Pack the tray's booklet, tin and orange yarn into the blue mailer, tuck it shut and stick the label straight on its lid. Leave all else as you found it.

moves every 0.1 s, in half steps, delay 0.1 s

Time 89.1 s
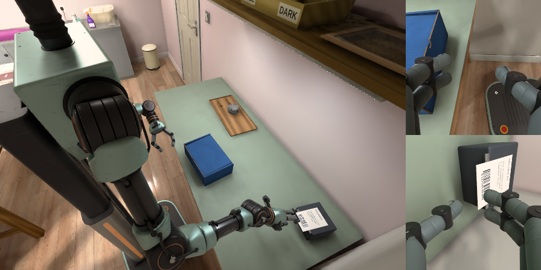C547 R586707321574566511565425514024t500479646i512519646m488520646e476636285 L450698415546550426412514455049t500534645i512468647m488467647e361641417

R511512503
hold
hold
hold
hold
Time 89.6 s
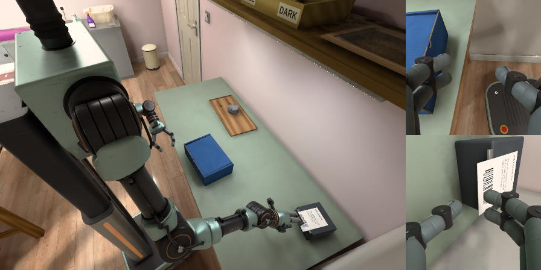C547 R590710321575566510564425514024t500479646i512519646m488520646e479637290 L450698415546549426412514455049t500534645i512468647m488467647e361641417

L499500501
hold
L496500501
hold
hold
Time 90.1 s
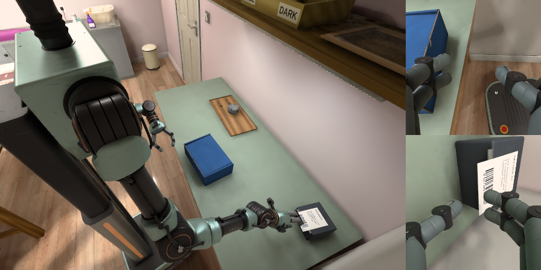C547 R590710321575566509564425514024t500479646i512519646m488520646e479637290 L450698415546549426412514455049t500534645i512468647m488467647e361641417

hold
R508500503
R521504507
R530506510
R532508510
R530506508
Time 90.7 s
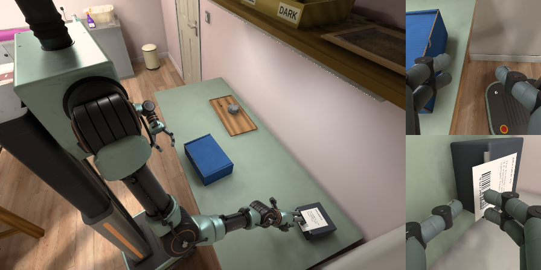C547 R594711322575566510564425514024t500479646i512519646m488520646e483637294 L450698415546550426412514455049t500534645i512468647m488467647e361641417

R524504507
R513502504
hold
hold
hold
